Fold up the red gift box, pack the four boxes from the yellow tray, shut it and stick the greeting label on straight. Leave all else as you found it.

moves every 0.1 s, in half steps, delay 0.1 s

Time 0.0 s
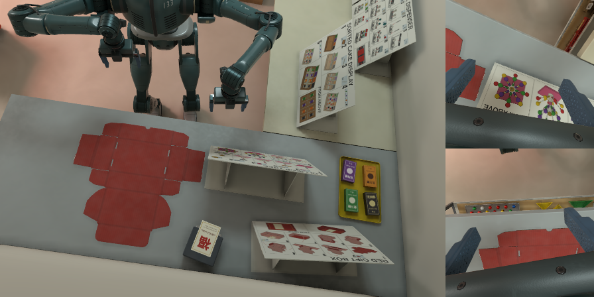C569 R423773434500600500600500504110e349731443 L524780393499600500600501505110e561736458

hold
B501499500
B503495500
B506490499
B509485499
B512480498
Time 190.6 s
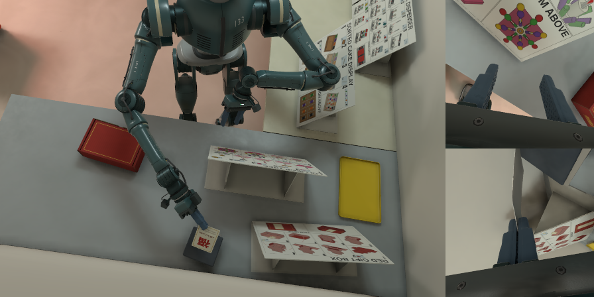C569 R507784281561537430523577560000e436759385 L528793383477587455414461468056e614752416

R429488569
R418500578e389492556
R418500580500496498500e397488562
R418500580
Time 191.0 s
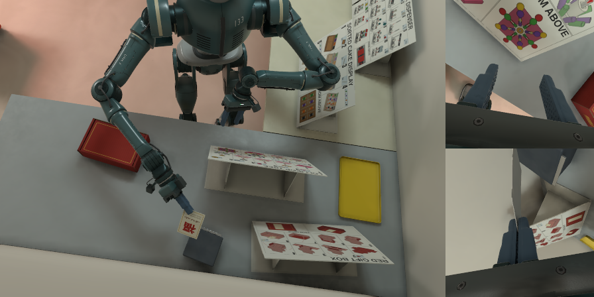C569 R492779295561537430522577560000e416756393 L527793383477587455414461468056e614752416

R418502580
R418500578502498500500
R418500578502496500500
R418498578
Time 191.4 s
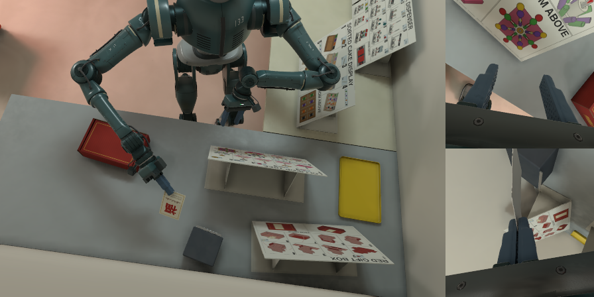C569 R474780311562537431522576561000e397753408 L527793383477586455414461468056e614752416

R418498578
R418498578500498500500
R417500576500496500500
R423500570
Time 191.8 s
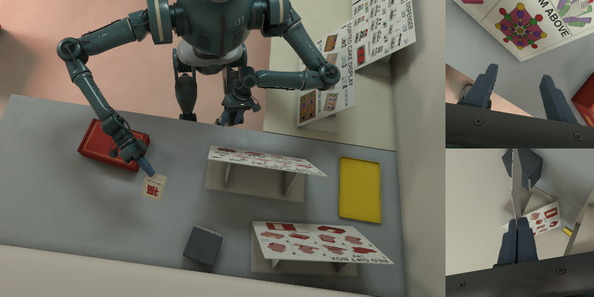C569 R457779327563537432521576561000e385747426 L527793383477586455414461468056e614752416

R433498561
R435498559500498502500
R425498566
R417498574500498500500
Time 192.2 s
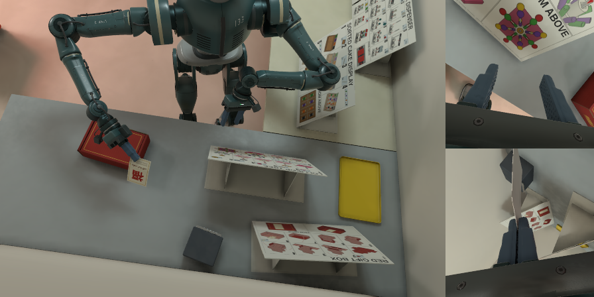C569 R443779341564538433519576562000e379736442 L527793383477587455414461468056e614752416

R416496578e498460584
R416498578500496498500
R416500578
R416500578
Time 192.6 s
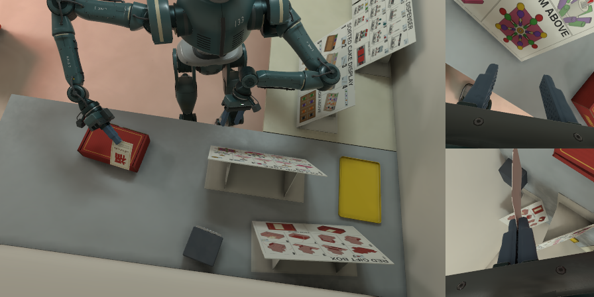C569 R425778357565537434519577562000e379726458 L527793383477586455414461468056e614752416

R418500578500498500500
R427510567500496500500
R453532543
R478544520
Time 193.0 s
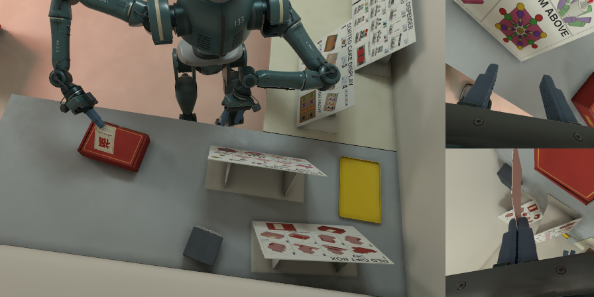C569 R409780371566537435518577561000e381721471 L527792383477586455414461468056e614752416

R494530506
hold
hold
R496522500
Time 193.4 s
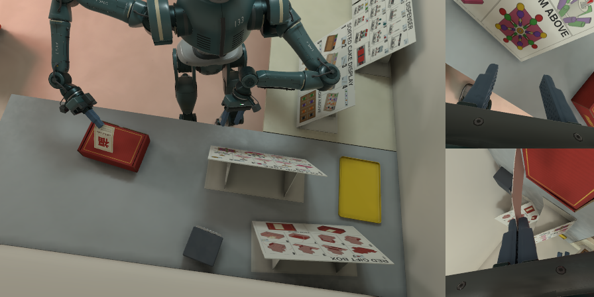C569 R407784373567536435518577562000e380723471 L527793383477586455414461468056e614752416

R492544502
R494552512500502500500
R502548524
R509548528
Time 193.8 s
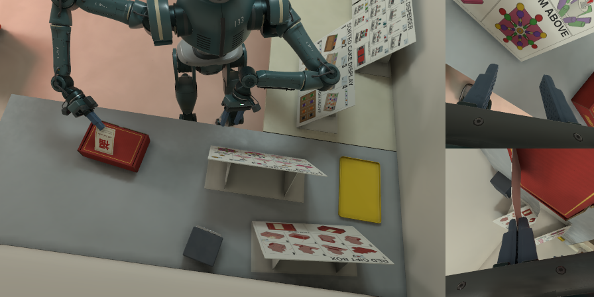C569 R407793374566536435518577561000e380726469 L527793383477587455414461468056e614752416

R508550524
R506550518
R504544512
R502528506
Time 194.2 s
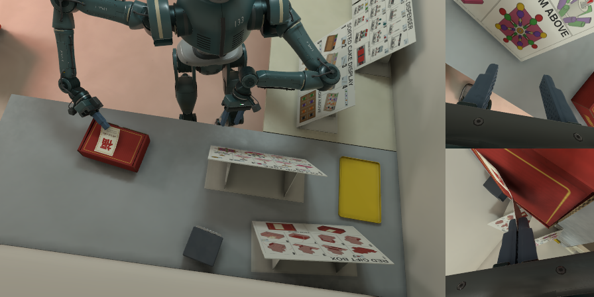C569 R408803379566536434519577561000e379729468 L527793383477587455414461468056e614752416

hold
hold
hold
hold
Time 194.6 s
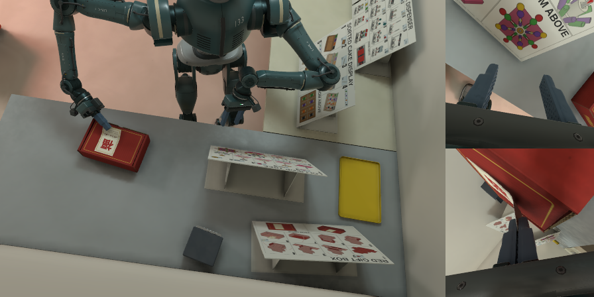C569 R408805379566536434519577561000e379730466 L527793383477586455414461468056e614752416

R498492494500500500516
R496486490500500500520
R496490492
R498496496
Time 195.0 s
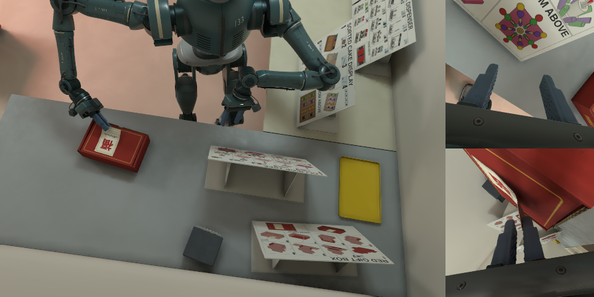C569 R408804378566536434519577561010e379730466 L527793383477586455414461468056e614752416

hold
R500500504
R505496526
R507490548
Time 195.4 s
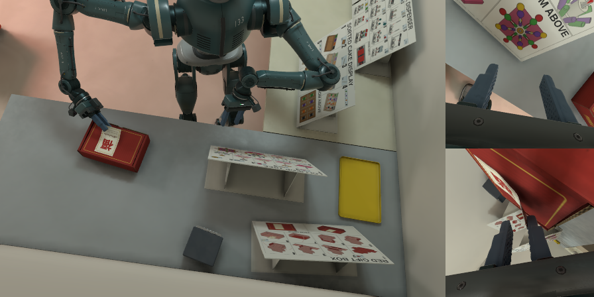C569 R408803378566537434518577561020e379729466 L527793383477587455414461468056e614752416

R509482562e513478556
R509478560
R507484538
hold
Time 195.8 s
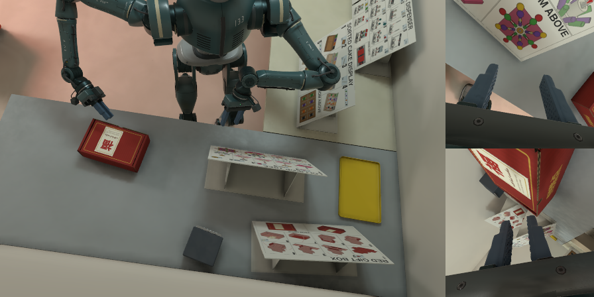C569 R409799390566537434519577561020e381725476 L527792383477586455414461468056e614752416

hold
R500500500
R500500498504500500500
R500500488518500498500
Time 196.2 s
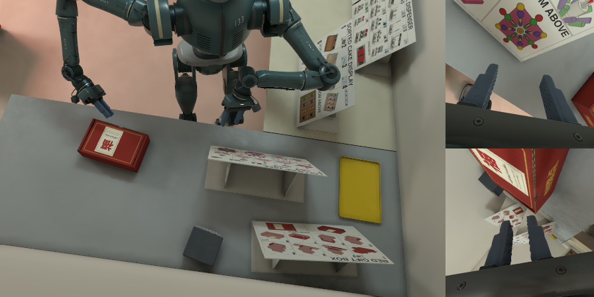C569 R409799391566537434518577562020e382724478 L527793383477587455414461468056e614752416

R502500476534502497497
R503500468546504495500
R505500464552506495500
R503500462554506495500
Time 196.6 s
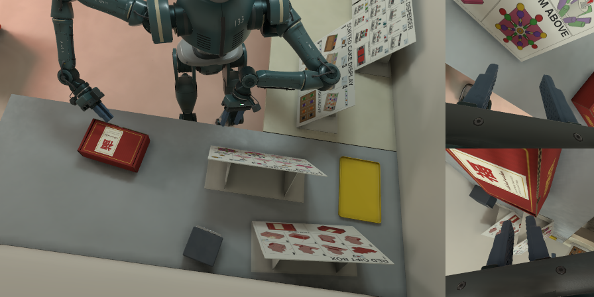C569 R410799387566548443521562576017e381719471 L527793383477586455414461468056e614752416

R503500462556504495500
R505498464556504495500
R505498462554506495500
R499500450544506495500e495534440
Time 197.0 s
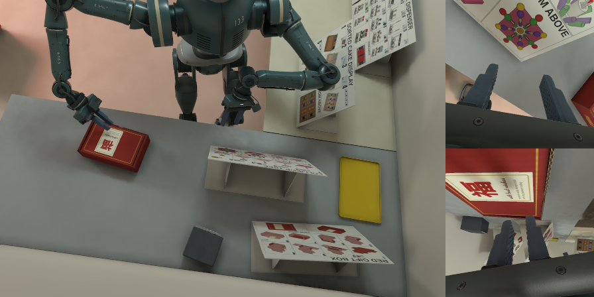C569 R411799378567567467525522594017e381714456 L527793383477586455414461468056e614752416

R491504438532504495500e489564450
R482508424518502498500e489586452
R480514420
R485528440502500500500
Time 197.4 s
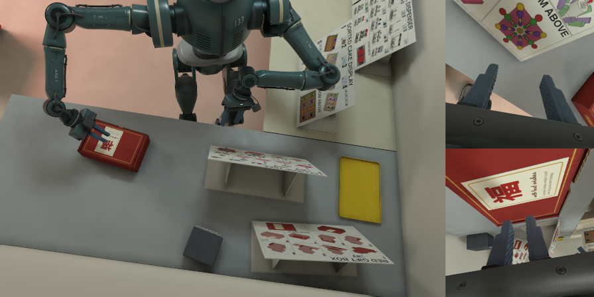C569 R409800367568571479527503596017e380726444 L527792383477586455414461468056e614752416

R491536466
R496536486
R500532496
R500522500
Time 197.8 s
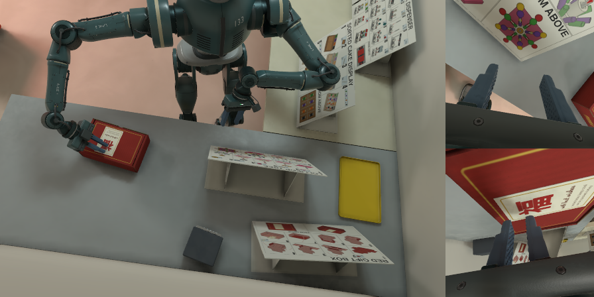C569 R407807358568571480527502596017e380740439 L527792383477586455414461468056e614752416

hold
R500490500
R502476506
R511476534
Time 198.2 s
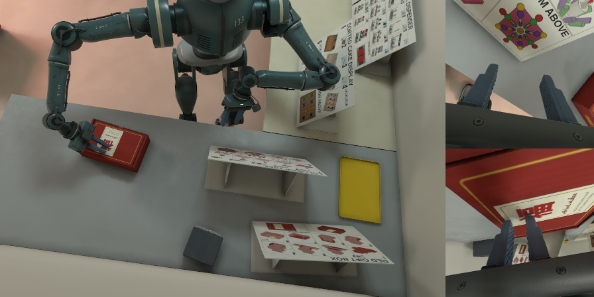C569 R407808359568571480527502596017e380741439 L527793383477587455414461468056e614752416

R517494560
R513514550
R504524522
R500522502
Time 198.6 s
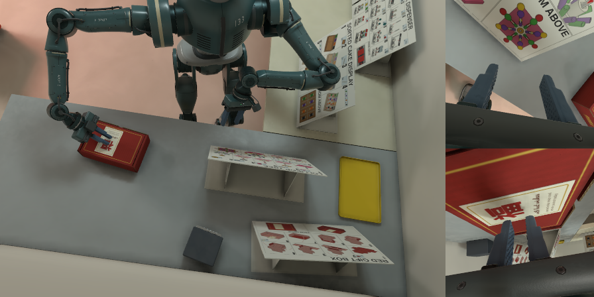C569 R410808367568571480527502596017e380729442 L528792383477586455414461468056e614752416

hold
R500488500
R502476506
R511478534
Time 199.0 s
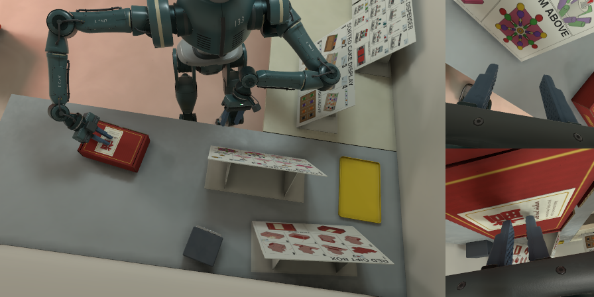C569 R410808368568571480527502596017e380730442 L527793383477587455414461468056e614752416

R517494560
R513514550
R504524520
R502522502
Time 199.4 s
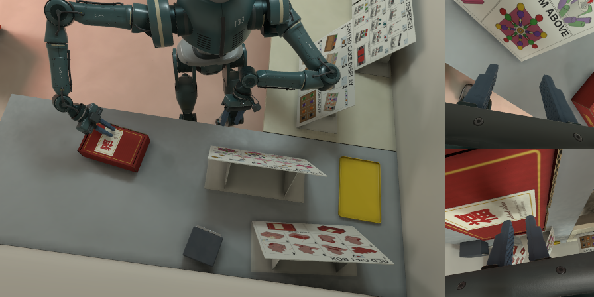C569 R412808376568571480527502596017e381721446 L528792383477586455414461468056e614752416

R500514500
hold
hold
hold
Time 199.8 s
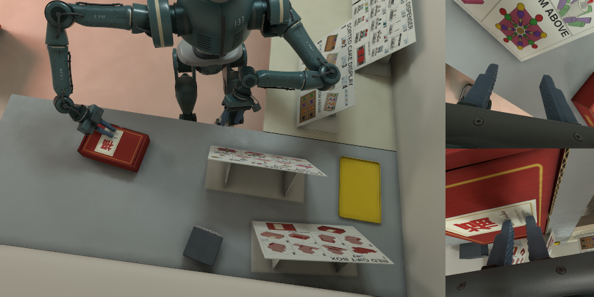C569 R412810376568571479527502596017e380722445 L528792383477586455414461468056e614752416

R500492500
R500478500502500500511
R500464500
R498454506500500500522
R484444522
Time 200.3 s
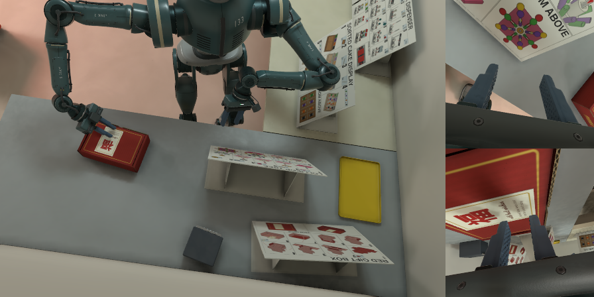C569 R412806376568571480527501596028e381720446 L527793383477587455414461468056e614752416

R473436541500500500522
R463432553
R463432559500500500517
R465438553
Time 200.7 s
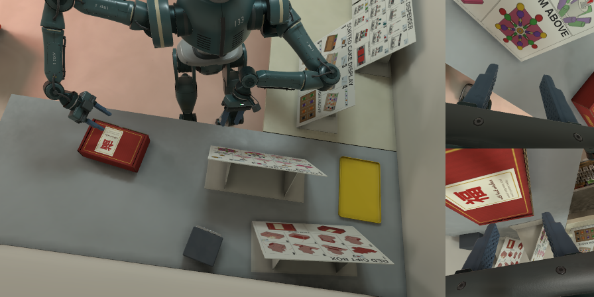C569 R407793383568571480527502596059e384708452 L527793383477586455414461468056e614752416

R471450545
R483470526
hold
hold
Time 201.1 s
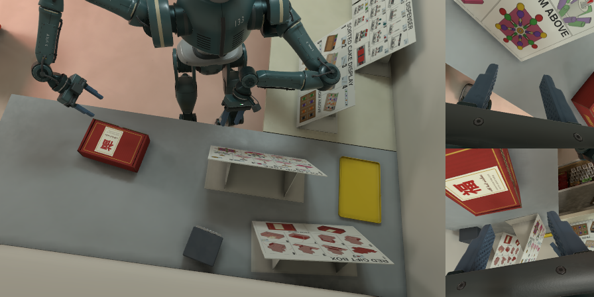C569 R401783392567571479527502596070e388699460 L527792383477586455414461468056e614752416

hold
hold
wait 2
R498502500
hold
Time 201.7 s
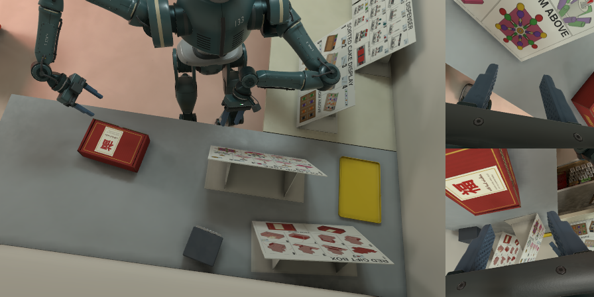C569 R401783392568571480527502596070e388699460 L527793383477586455414461468056e614752416

hold
hold
hold
hold
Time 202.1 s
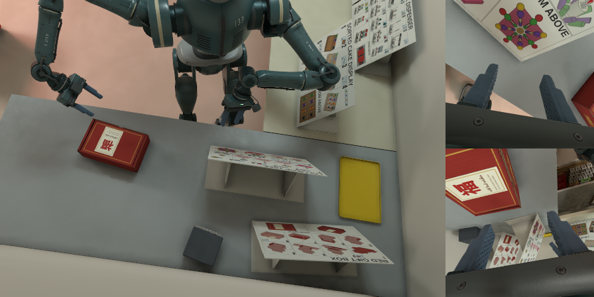C569 R401783393568571480527502596070e388700460 L527793383477586455414461468056e614752416

hold
hold
hold
hold
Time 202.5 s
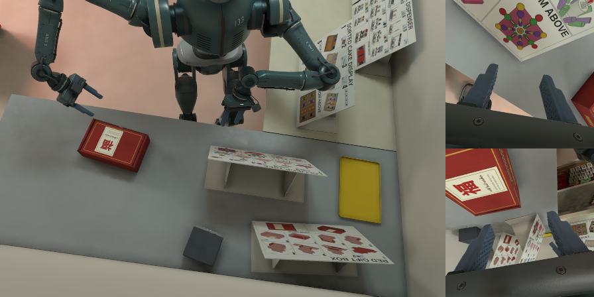C569 R401783393568571480527502596070e388700460 L527793383477586455414461468056e614752416

done
